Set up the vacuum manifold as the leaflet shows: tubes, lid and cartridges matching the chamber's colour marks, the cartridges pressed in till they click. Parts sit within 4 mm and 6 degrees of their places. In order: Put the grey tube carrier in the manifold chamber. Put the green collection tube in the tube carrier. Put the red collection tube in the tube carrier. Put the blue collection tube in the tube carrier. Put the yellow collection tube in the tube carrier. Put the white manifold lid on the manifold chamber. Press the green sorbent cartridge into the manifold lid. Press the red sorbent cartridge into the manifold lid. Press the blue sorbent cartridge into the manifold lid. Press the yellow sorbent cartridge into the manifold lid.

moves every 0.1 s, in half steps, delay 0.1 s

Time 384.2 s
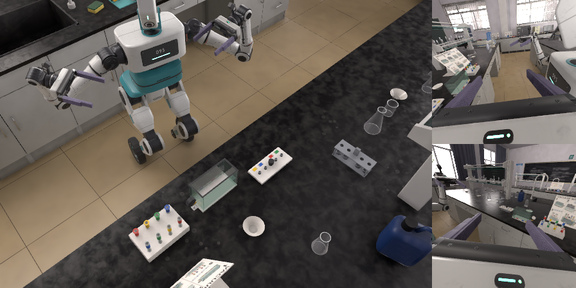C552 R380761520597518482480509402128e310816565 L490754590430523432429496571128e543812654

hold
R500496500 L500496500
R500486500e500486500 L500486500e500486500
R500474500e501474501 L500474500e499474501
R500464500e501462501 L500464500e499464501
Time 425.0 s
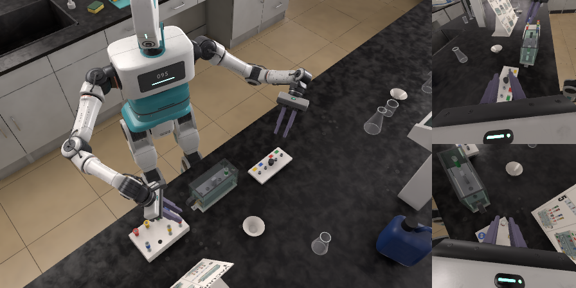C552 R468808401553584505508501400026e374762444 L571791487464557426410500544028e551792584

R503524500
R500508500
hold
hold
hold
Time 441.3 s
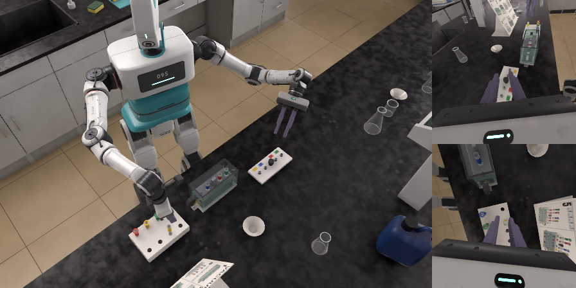C552 R461800395515599506535501406026e398745443 L571791487464557426410500544028e551792584

R487546484
R496554493
R500552497
R500542500
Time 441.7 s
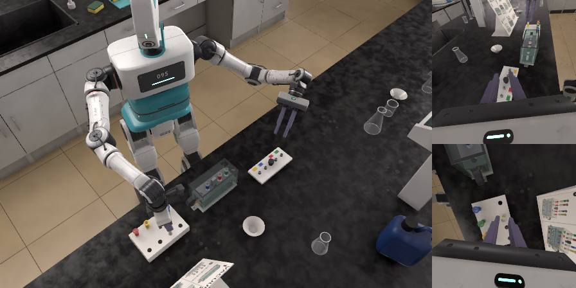C552 R459810392510599504532500405026e400748444 L571791487464557426410500544028e551792584

R500524500
hold
hold
hold
hold
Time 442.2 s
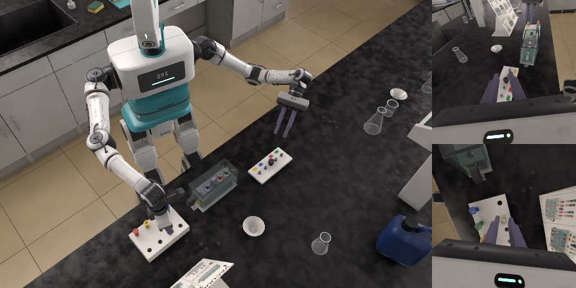C552 R459814392510599503532500405026e400751444 L571791487464557426410500544028e552792584

R500500500500500500474
hold
hold
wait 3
R500490500
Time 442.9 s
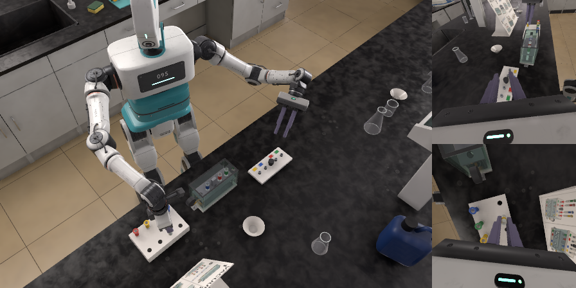C552 R459814392510599503532500405015e400751444 L571791487464557426410500544028e552792584

R500472500
R500446500
R501424501
R503412506
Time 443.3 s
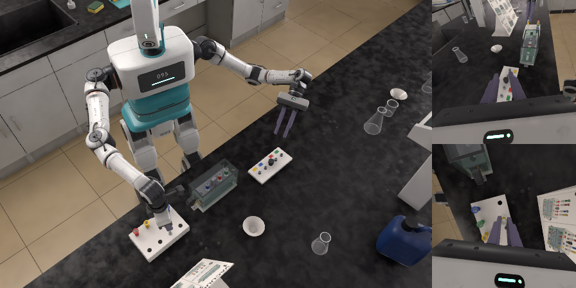C552 R459808392510599503532500405015e400748444 L571791487464557426410500544028e552792584

R508408511
R518414527500498500500
R533426544501490501500
R542446559501484501500
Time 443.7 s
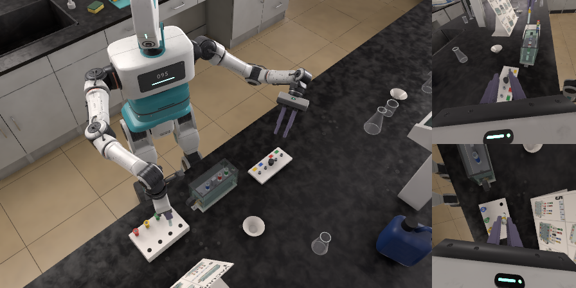C552 R461788395510599503533500406015e402738444 L571791487464557426410500544028e552792584

R552470572500482500500
R557488576500480500500
R557496579501480501500
R557500579503482500500
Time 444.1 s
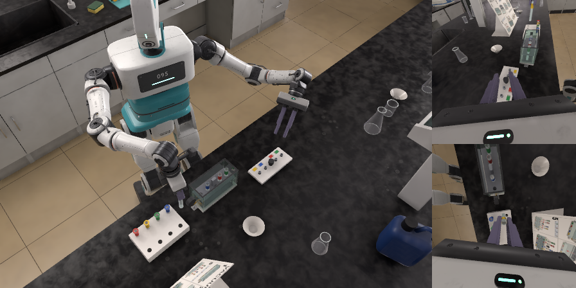C552 R472780410509600504546499411015e405735446 L571791487464557426410500544028e552792584

R557502579501482499500
R551510571500484500500
R541524555500488500500
R527534535501492499500
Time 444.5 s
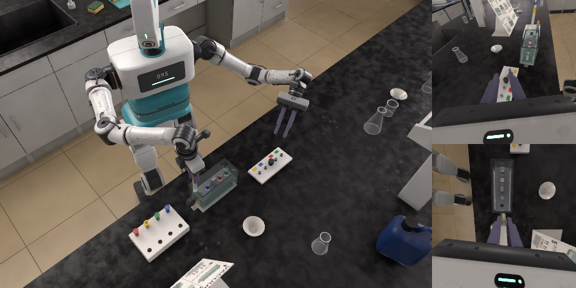C552 R484781427508600505557500418015e411736448 L571791487464557426410500544028e552792584

R513538516501496499500
R503528506
R501512501
hold
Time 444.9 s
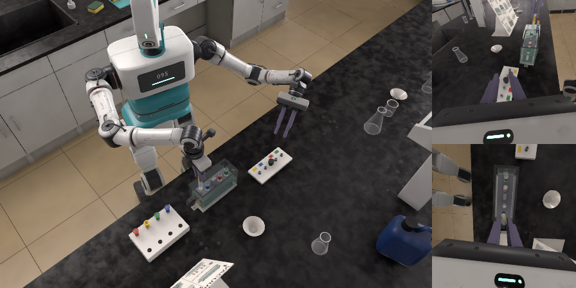C552 R488788432508599506560500420015e412740448 L571791487464557426410500544028e552792584

hold
hold
hold
R499518499
R497538497
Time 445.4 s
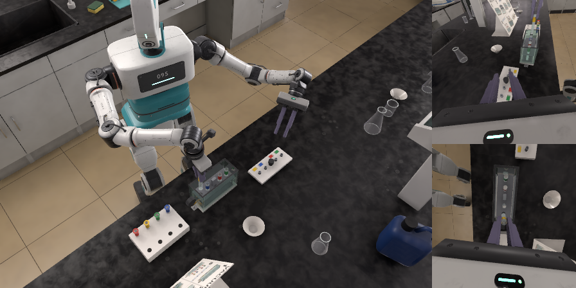C552 R488789432508599506560500420015e412740448 L571791487464557426410500544028e552792584

R497542497
R499536499
R500532500499500499500
R500532500
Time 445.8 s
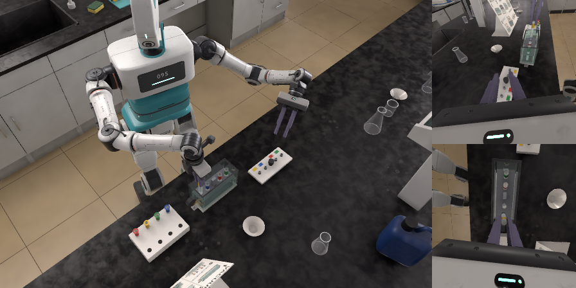C552 R487797432508599506560500420015e411744447 L571791487464557426410500544028e552792584

R499540499
R500548500
R500544500
R500536500
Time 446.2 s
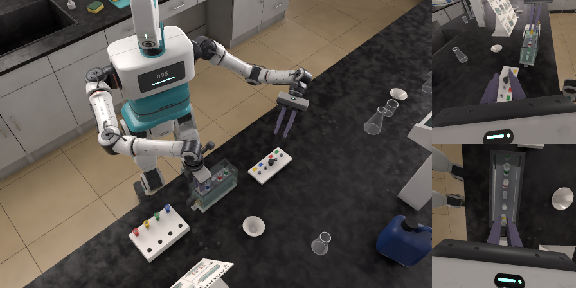C552 R487807432509599506560499420015e410749447 L571791487464557426410500544028e552792584

R499526499
R500520500
R500512500
hold
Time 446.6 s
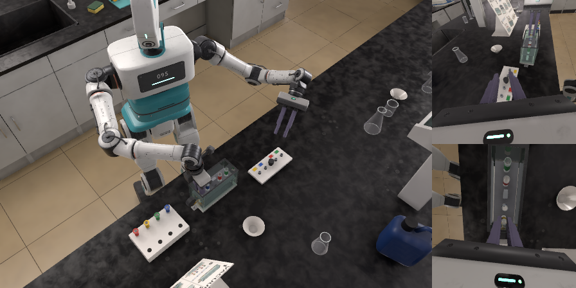C552 R487812432509599506560499420015e409752447 L571791487464557426410500544028e552792584

hold
R500500500500500500515 L500500500500500500517
R500500500500500500511
hold
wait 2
